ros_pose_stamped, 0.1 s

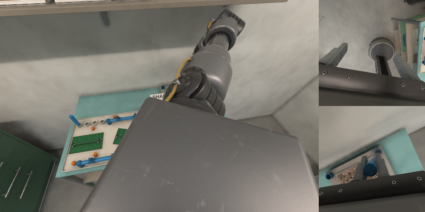R 114 -931 168, 12 -40 -91, -96 -27 0, 21. L 529 332 391, 0 0 -100, 0 -100 0, 110. Base. Head -70 51. Camera 76 -72 759, 22 -59 -78, -94 -34 0
right_pose: {position: {x: 0.1140, y: -0.9308, z: 0.1684}, orientation: {x: 0.779, y: -0.588, z: 0.173, w: 0.127}}
right_gripper: {position: 0.0206}
left_pose: {position: {x: 0.5291, y: 0.3315, z: 0.3907}, orientation: {x: 1.000, y: 0.000, z: 0.000, w: 0.001}}
left_gripper: {position: 0.1100}
base: {forward: 0.0000, left: 0.0000, turn_left: 0.000}
head: {pan: -1.221, tilt: 0.888}

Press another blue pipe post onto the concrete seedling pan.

right_pose: {position: {x: 0.1028, y: -0.9437, z: 0.1491}, orientation: {x: 0.776, y: -0.593, z: 0.173, w: 0.131}}
right_gripper: {position: 0.0000}
left_pose: {position: {x: 0.5290, y: 0.3314, z: 0.3907}, orientation: {x: 1.000, y: 0.000, z: 0.000, w: 0.000}}
head: {pan: -1.220, tilt: 0.888}
